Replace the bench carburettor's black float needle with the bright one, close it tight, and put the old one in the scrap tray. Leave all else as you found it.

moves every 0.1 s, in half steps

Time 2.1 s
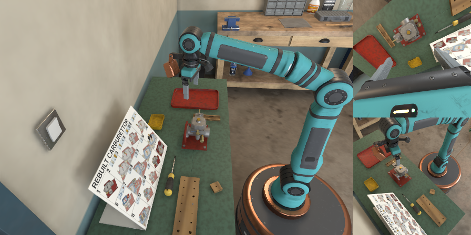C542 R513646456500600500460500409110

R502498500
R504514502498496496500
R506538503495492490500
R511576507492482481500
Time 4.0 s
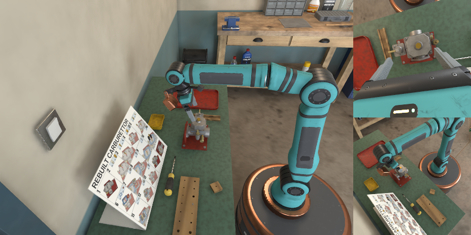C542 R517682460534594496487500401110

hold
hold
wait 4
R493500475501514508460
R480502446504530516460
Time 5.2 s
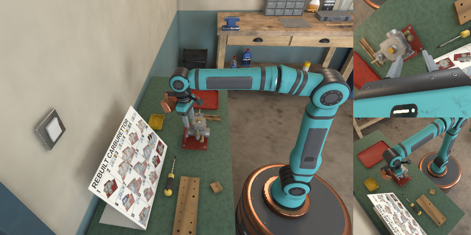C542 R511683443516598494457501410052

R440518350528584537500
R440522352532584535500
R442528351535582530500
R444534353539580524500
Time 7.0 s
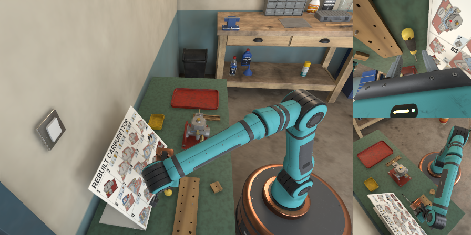C542 R485704378507587550401500514052

R500496504
hold
hold
hold
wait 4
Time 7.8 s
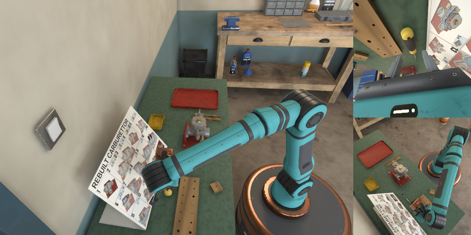C542 R485704379507587550401500514052

R504518502
R504540502
R504562502
R502566500500498500500
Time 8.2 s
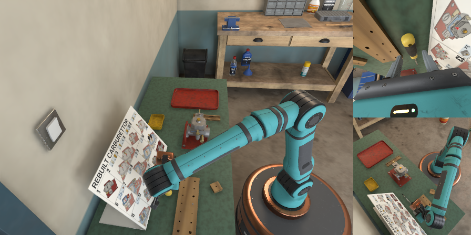C542 R485710379507586550401500514052

R504558500
R502544500
R502526502
R502510502498500500460
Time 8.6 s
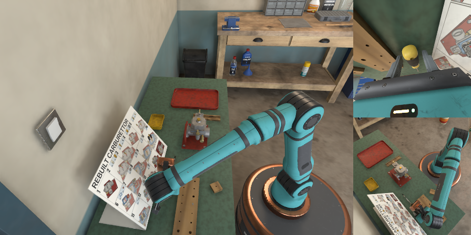C542 R485720379507586550401500514052

R502500502500500500460
R502496500500500500460
R502496500500500500467
hold
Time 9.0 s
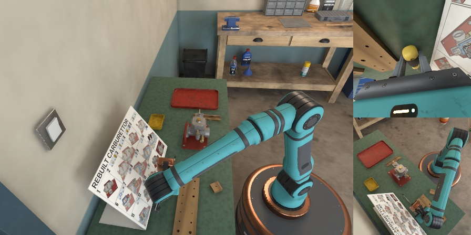C542 R485720379507587550401500514032

hold
R502468502
R510438501500498500500
R549408503496486500500
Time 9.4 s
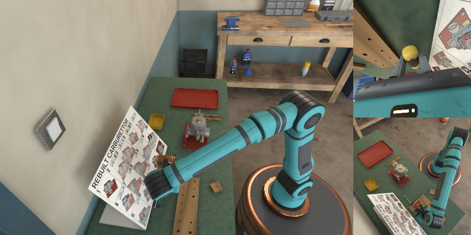C542 R486714379507587549401500513032

R593402506490472501500
R636420514486458501500
R657446519484452500500
R666470525484448498500
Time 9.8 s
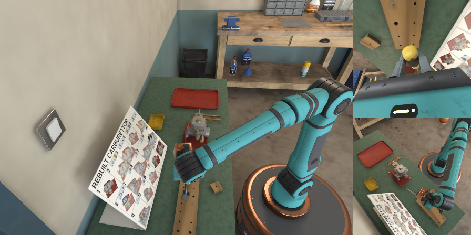C542 R505702381496590544400500492032

R668476532483448496500
R669476540481446494500
R669476552481444492500
R665474561481442492500
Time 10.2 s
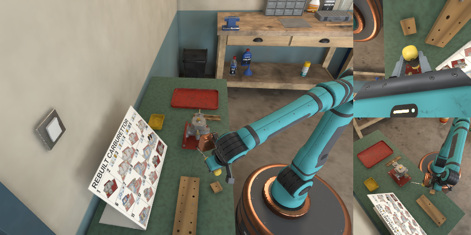C542 R537698388486595529410500456032

R659472578483436490500
R653470594482430486500
R634472604484428484500
R605474601486434483500
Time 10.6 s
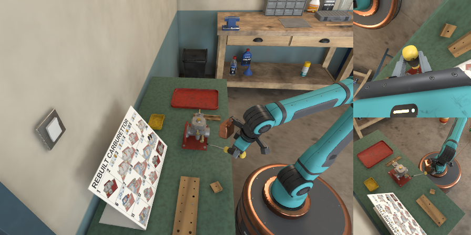C542 R560694403485598514432500427032

R578476594490442483500
R562478592492446483500
R552486593494446483500
R541500598496444482500
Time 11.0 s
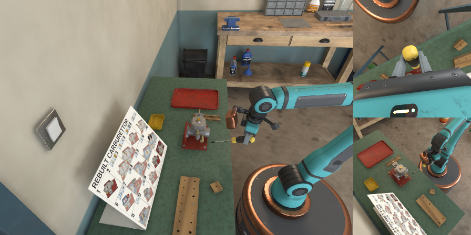C542 R574690421493600502464499407032

R527512598496444482500
R508528576499460486500
R495538543501478492500
R490534515
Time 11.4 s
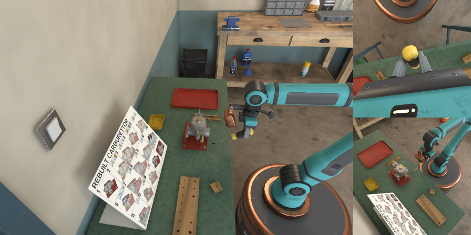C542 R576696433500600500486500401032

hold
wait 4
R500498498
R498500498
hold
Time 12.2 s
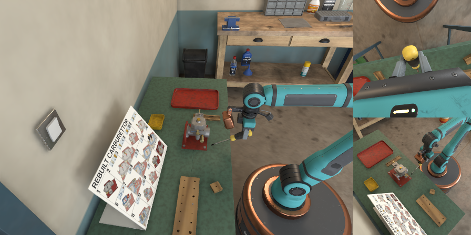C542 R575697433500600500486500401032

hold
hold
R496512498498500500508
R490524501
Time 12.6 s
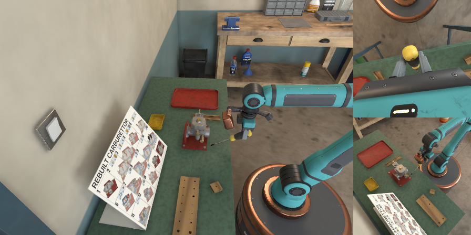C542 R574698433500600500486500401033

R478514502
R468488503500500500508
R456458505
R449442508
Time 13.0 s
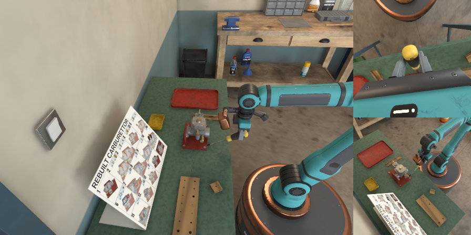C542 R570697433501600500486500401033

R433432509
R423430510
R411432512
R405440512500500502508
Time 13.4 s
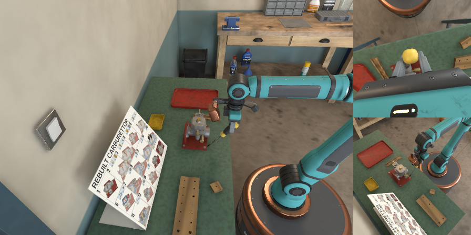C542 R559687435500600500486500401032

R405452512
R409464512
R421476510
R433486509
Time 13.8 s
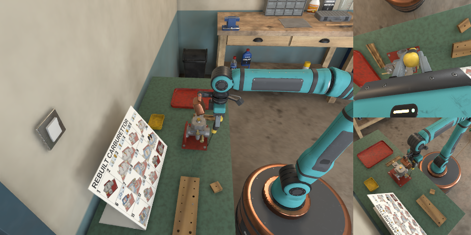C542 R542679437500600500486500401032

R450492507
R466494506
R482496502
hold
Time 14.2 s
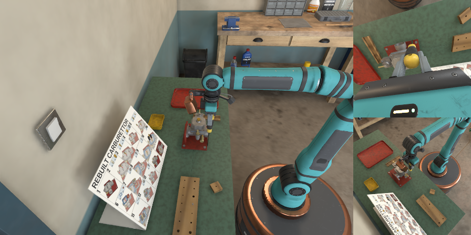C542 R533678438500600500486500401032

hold
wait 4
R504496500
hold
hold
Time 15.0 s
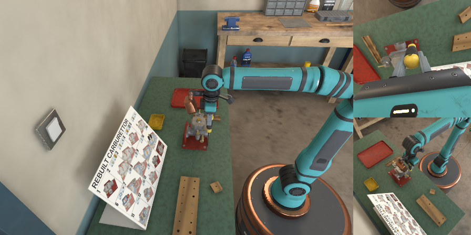C542 R533678438500600500486500401032

R502498500500500500490
hold
R502504500
R502506500
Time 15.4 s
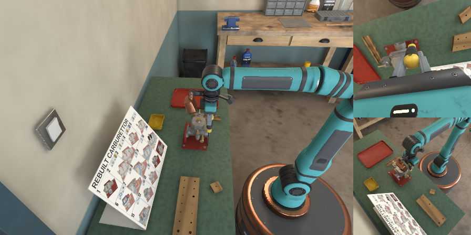C542 R533678438500600500486500401031

R502506500
hold
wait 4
R504494500
R506480499
